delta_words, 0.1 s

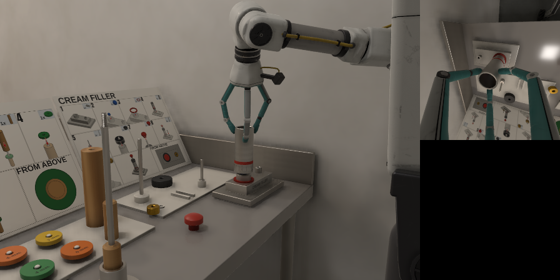R 92 194 970, 2 94 35, -87 19 -45, 45, tips 0 -28 198, 24 15 199, -27 15 199. Base. Camera 371, 0 22 98, 100 0 0

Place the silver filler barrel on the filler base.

R down 5 cw 5 close 14t500519495i475487491m525481489 B500500500
